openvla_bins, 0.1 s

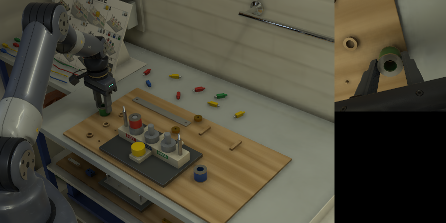R -211 -16 1739, 6 81 58, -73 -36 58, 37. Base. Camera 1768, -7 -82 -57

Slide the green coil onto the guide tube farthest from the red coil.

128 124 126 128 128 128 67 128 128 128
